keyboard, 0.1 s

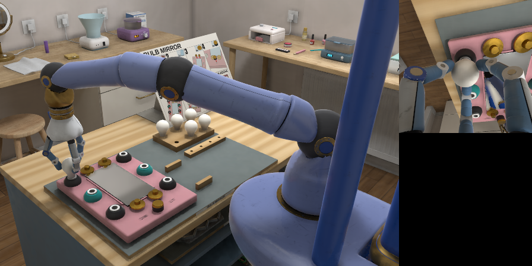R -347 598 959, 0 100 0, 99 0 11, 39, tips 0 -28 147, 24 13 147, -21 15 146. Base. Camera 696, 0 46 89, 100 -1 0

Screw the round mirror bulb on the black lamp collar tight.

> e6 x15
